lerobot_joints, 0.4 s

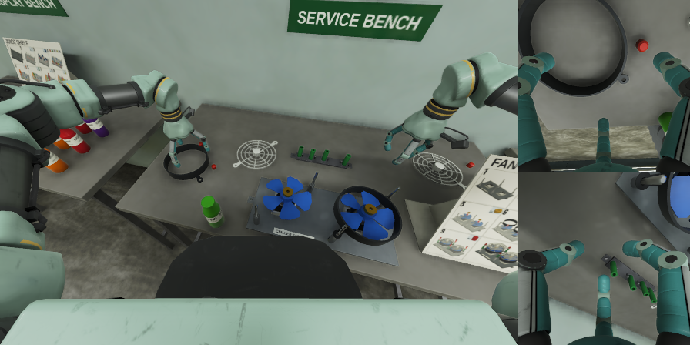R joints 104 64 -104 87 -119 108 82, 498 -457 176, 0 0 -100, 7 100 0, 53, tips 0 -35 146, 30 17 147, -30 17 146. L joints 98 38 -111 79 -107 90 -67, 579 271 110, -1 0 -100, 20 -98 0, 126, tips 0 71 147, 61 -36 147, -61 -36 147. Torso joints 474. Base. Head 0 52. Camera 103 -1 583, 62 0 -79, 0 -100 0
{"right_j1.pos": 103.7, "right_j2.pos": 64.0, "right_j3.pos": -103.6, "right_j4.pos": 86.8, "right_j5.pos": -118.6, "right_j6.pos": 107.7, "right_j7.pos": 81.6, "right_grip.pos": 37, "right_thumb_x.pos": 0.0, "right_thumb_y.pos": -34.9, "right_thumb_z.pos": 146.4, "right_index_x.pos": 29.6, "right_index_y.pos": 17.4, "right_index_z.pos": 146.5, "right_middle_x.pos": -29.8, "right_middle_y.pos": 17.3, "right_middle_z.pos": 146.5, "left_j1.pos": 98.0, "left_j2.pos": 37.8, "left_j3.pos": -110.8, "left_j4.pos": 78.6, "left_j5.pos": -106.9, "left_j6.pos": 90.3, "left_j7.pos": -66.6, "left_grip.pos": 88, "left_thumb_x.pos": 0.0, "left_thumb_y.pos": 71.2, "left_thumb_z.pos": 146.7, "left_index_x.pos": 61.0, "left_index_y.pos": -35.5, "left_index_z.pos": 146.8, "left_middle_x.pos": -61.0, "left_middle_y.pos": -35.6, "left_middle_z.pos": 147.1, "t1.pos": 474.3, "forward.pos": 0.0, "left.pos": 0.0, "turn_left.pos": 0.0, "pan.pos": 0.0, "tilt.pos": 51.7}

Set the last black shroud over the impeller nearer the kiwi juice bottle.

{"right_j1.pos": 103.7, "right_j2.pos": 64.1, "right_j3.pos": -103.6, "right_j4.pos": 86.9, "right_j5.pos": -118.6, "right_j6.pos": 107.8, "right_j7.pos": 81.6, "right_grip.pos": 38, "right_thumb_x.pos": 0.0, "right_thumb_y.pos": -35.2, "right_thumb_z.pos": 146.5, "right_index_x.pos": 29.9, "right_index_y.pos": 17.7, "right_index_z.pos": 146.6, "right_middle_x.pos": -29.7, "right_middle_y.pos": 17.7, "right_middle_z.pos": 147.0, "left_j1.pos": 94.1, "left_j2.pos": 36.4, "left_j3.pos": -111.3, "left_j4.pos": 65.5, "left_j5.pos": -104.7, "left_j6.pos": 87.9, "left_j7.pos": -80.7, "left_grip.pos": 89, "left_thumb_x.pos": 0.0, "left_thumb_y.pos": 70.8, "left_thumb_z.pos": 146.6, "left_index_x.pos": 61.3, "left_index_y.pos": -35.9, "left_index_z.pos": 146.7, "left_middle_x.pos": -61.4, "left_middle_y.pos": -36.0, "left_middle_z.pos": 147.0, "t1.pos": 474.3, "forward.pos": 0.1, "left.pos": -0.1, "turn_left.pos": 0.0, "pan.pos": 0.1, "tilt.pos": 51.7}
